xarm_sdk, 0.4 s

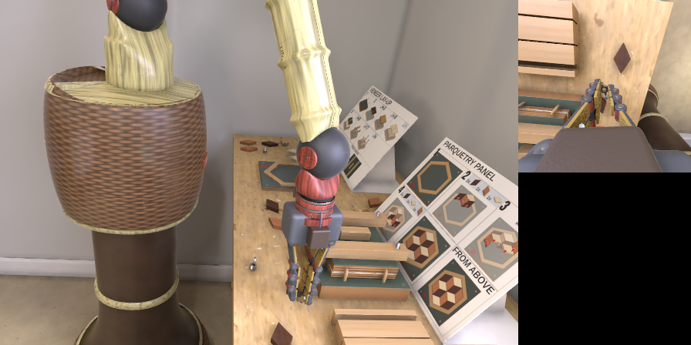R 440 -396 64, 1 -1 -100, -98 -22 -1, 13. Base. Camera 326 -933 556, 3 90 -43, 99 2 10
arm.set_servo_cartesian([439.8, -395.8, 64.5, -179.4, -0.8, -77.3])
arm.set_gripper_position(83)
base.move(0.0, 0.0, 0.0)

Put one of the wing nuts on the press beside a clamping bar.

arm.set_servo_cartesian([473.0, -354.2, 127.2, -179.7, -0.3, -70.1])
arm.set_gripper_position(0)
base.move(0.0, 0.1, 0.0)
